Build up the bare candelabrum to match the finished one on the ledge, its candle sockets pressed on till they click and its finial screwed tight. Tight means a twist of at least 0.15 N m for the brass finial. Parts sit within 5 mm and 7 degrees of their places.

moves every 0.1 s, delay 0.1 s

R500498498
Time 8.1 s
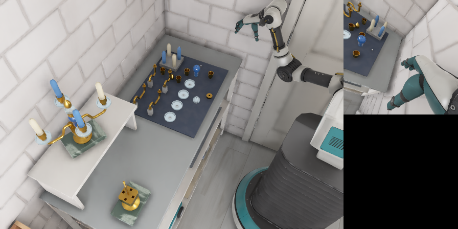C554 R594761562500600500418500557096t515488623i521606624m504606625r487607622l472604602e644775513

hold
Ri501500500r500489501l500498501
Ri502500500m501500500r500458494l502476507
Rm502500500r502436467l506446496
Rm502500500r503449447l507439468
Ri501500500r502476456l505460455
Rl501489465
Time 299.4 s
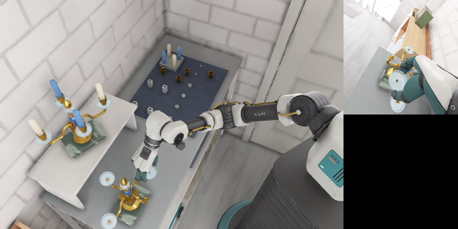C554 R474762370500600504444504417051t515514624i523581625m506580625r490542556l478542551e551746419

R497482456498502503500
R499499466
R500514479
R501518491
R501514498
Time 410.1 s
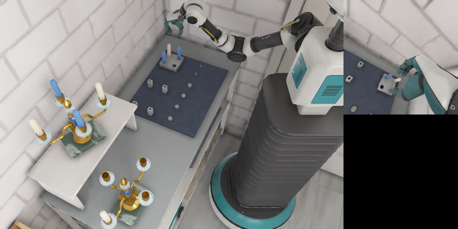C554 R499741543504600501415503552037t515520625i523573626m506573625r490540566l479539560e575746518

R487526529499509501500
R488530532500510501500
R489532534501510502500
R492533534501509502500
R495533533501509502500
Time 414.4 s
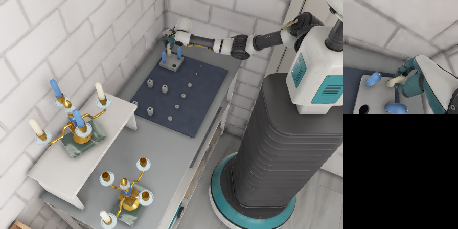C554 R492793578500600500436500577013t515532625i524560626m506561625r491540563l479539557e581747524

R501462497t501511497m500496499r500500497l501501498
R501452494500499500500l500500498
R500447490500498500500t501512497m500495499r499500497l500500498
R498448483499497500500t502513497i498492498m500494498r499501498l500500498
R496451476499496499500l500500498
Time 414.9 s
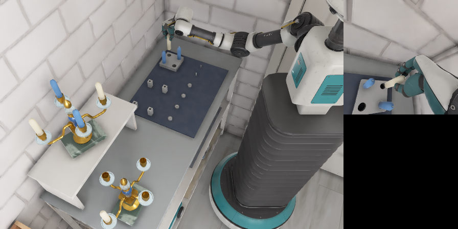C554 R492774576500600500435500576013t514532625i524560626m506561625r491540559l479540554e581745527

R493455470499495499500t502513496r500501499l500501498
R490460465499495500500r500501499
R487465462499494501500
R484469458499494501500
R482473457500494501500r500501499
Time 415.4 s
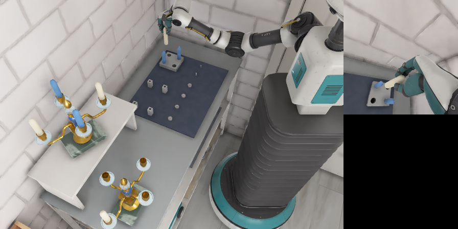C554 R488752561500600499429501570013t515533625i524560626m506561625r490541557l478541551e572741521

R481476457500494501500
R482480458500493501500
R484482461500494501500
R488486469500495501500
R492490480
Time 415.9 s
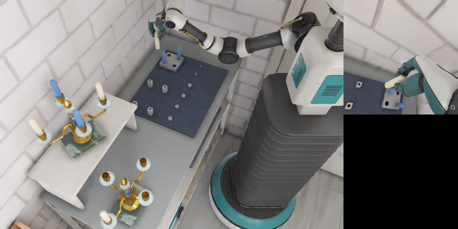C554 R478741539498600499421499562013t515533625i524560626m506561625r490542556l478541551e562736505

R497495490
hold
hold
hold
B500505507
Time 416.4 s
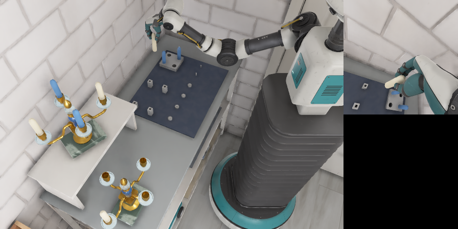C554 R475739534498600498420499560013t515533625i524560626m506561625r490542556l478541551e560735502

B499514520
R501497496 B498524535
B496533547
B495541557
B495547566
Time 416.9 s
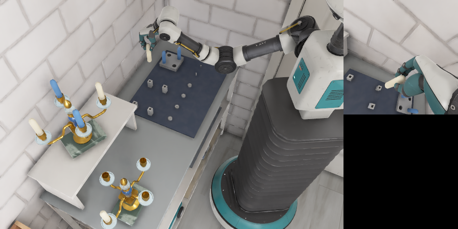C554 R468739510498600498415499552013t515533625i524560626m506561625r490542556l478541551e555735485

B494550571
B493551574
B493551574
B494549572
B495544563
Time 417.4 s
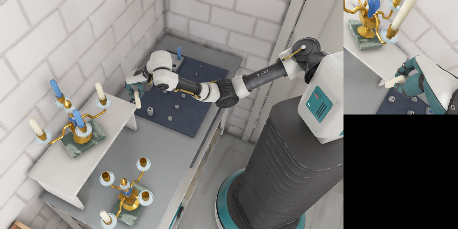C554 R461739438499600498404499528013t515533625i524560626m506561625r490542556l478541551e551735438

B496539555
B497531544
B498521531
B499511516
hold
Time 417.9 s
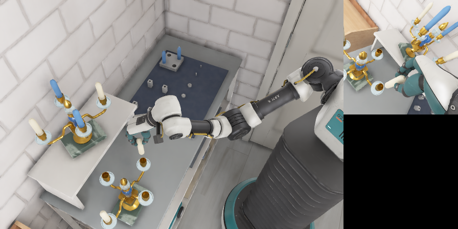C554 R467738388499600498401499510013t515533625i524560626m506561625r490542556l478541551e556735405

hold
hold
hold
hold
hold
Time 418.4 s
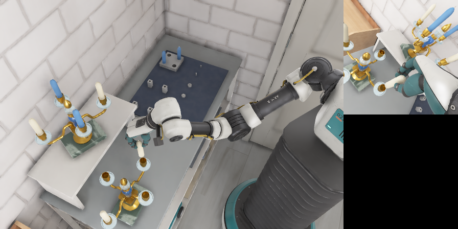C554 R467739387499600497400499509013t515533625i524560626m506561625r490542556l478541551e556735404

hold
hold
R501500501
R501509504498500501500
R502517507496501501500
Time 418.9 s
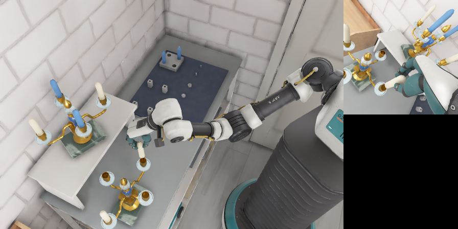C554 R467739387499600497400499509013t515533625i524560626m506561625r490542556l478541551e556735404

R502518506497501501500
R502513503
R501506500
R501501499
hold
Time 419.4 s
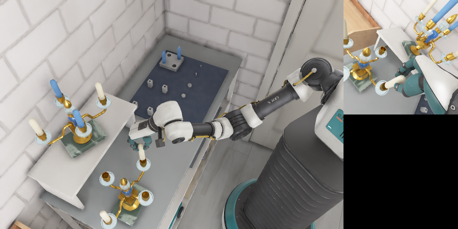C554 R467747389498600494401498510013t515533625i524560626m506561625r490542556l478541551e559740408

hold
hold
R503500499
R503503499
R503504499
R502503499
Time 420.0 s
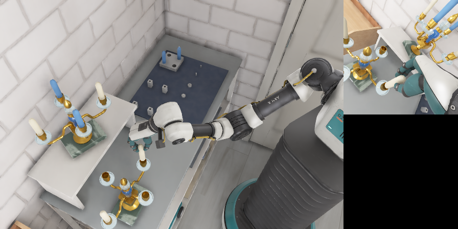C554 R467748389498600494401498510013t515533625i524560626m506561625r490542556l478541551e559741408

R502503499
R502504499
R502503500
R501502500
R501501500
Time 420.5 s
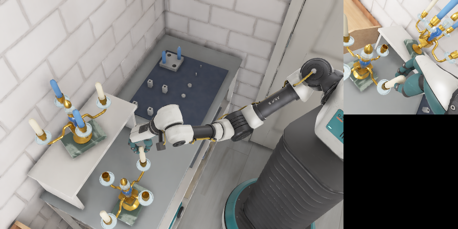C554 R468751388498600494401498510013t515533625i524560626m506561625r490542556l478541551e560742409

R502501500
R502501499
R502500499
R501501499
R501501499
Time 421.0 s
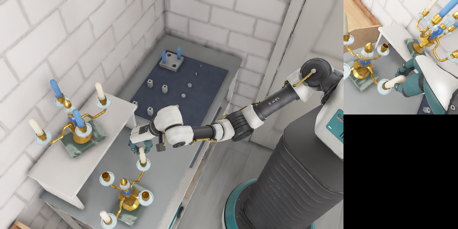C554 R468752388498600494401498510013t515533625i524560626m506561625r490542556l478541551e561743409

R501502499
R501502499
R501503499
R502503499
R502503499
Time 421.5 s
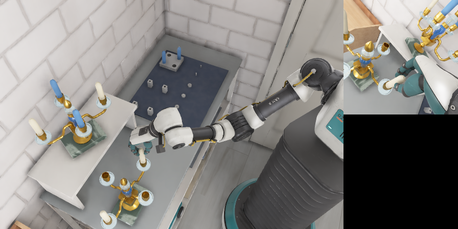C554 R467755388498600494401498510013t515533625i524560626m506561625r490542556l478541551e561743409

R501502499
R501502499
R502503499
R502502500t503512497i498491497m500493497r499501500
R502500500
